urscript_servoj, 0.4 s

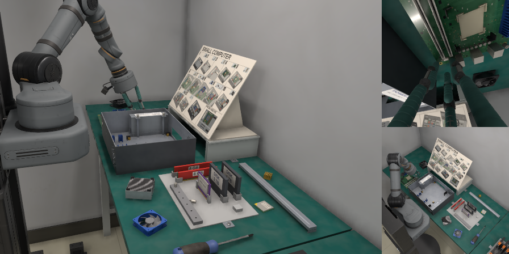R joints -97 50 40 109 -52 29 56, 401 405 41, 37 -5 -93, -35 92 -19, 30. Torso joints 718. Base. Camera 102 -867 491, 37 86 -35, 93 -37 5
servoj([-1.6853, 0.8734, 0.6901, 1.8952, -0.9108, 0.5131, 0.9841])
rq_move(194)
set_torso([0.718])
set_base([0.000, 0.000, 0.0000])

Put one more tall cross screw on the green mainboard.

servoj([-1.6935, 0.8847, 0.7050, 1.8922, -0.9261, 0.5013, 1.0043])
